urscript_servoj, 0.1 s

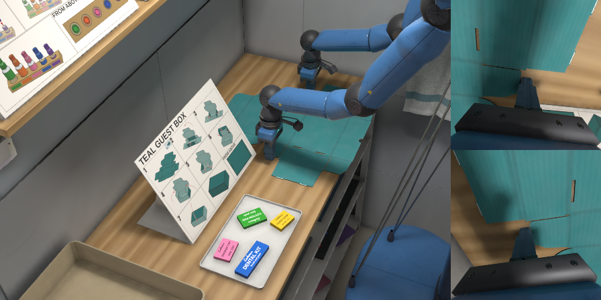R joints 2 20 56 -5 -76 -1, 538 -248 13, 0 -9 -100, -1 100 -9, 0. L joints -12 22 53 -5 -77 14, 535 139 13, 0 9 -100, -2 100 9, 0. Torso joints 831. Base. Camera -47 1460 1309, 37 -66 -66, -89 -45 -6
servoj([0.0278, 0.3509, 0.9788, -0.0886, -1.3301, -0.0171]) # right
rq_move(255) # right
servoj([-0.2083, 0.3807, 0.9322, -0.0909, -1.3375, 0.2464]) # left
rq_move(255) # left
set_torso([0.831])
set_base([0.000, 0.000, 0.0000])

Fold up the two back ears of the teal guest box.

servoj([0.0195, 0.3568, 0.9656, -0.0858, -1.3259, -0.0094]) # right
servoj([-0.2183, 0.3902, 0.9124, -0.0877, -1.3297, 0.2549]) # left
rq_move(254) # left
set_base([0.000, 0.000, 0.0004])
